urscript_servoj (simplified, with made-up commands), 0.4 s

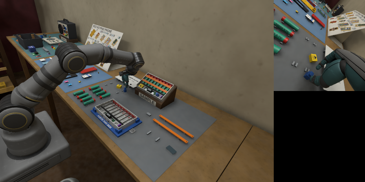R joints 15 44 15 67 29 65 -88, 583 48 47, 0 0 -100, 30 95 0, 11, tips 12 23 105, 13 56 105, 6 36 62. Torso joints 470. Base. Camera 51 -585 508, 60 61 -52, 73 -68 6
servoj([0.2681, 0.7622, 0.2587, 1.1648, 0.4982, 1.1327, -1.5445])
rq_move(221)
set_thumb([0.012, 0.023, 0.105])
set_index([0.013, 0.056, 0.105])
set_middle([0.006, 0.036, 0.062])
set_torso([0.470])
set_base([0.000, 0.000, 0.0000])

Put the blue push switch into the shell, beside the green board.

servoj([0.2726, 0.7773, 0.2626, 1.1984, 0.5038, 1.0886, -1.5676])
rq_move(220)
set_thumb([0.013, 0.023, 0.105])
set_index([0.012, 0.056, 0.105])
set_base([0.000, 0.000, -0.0001])
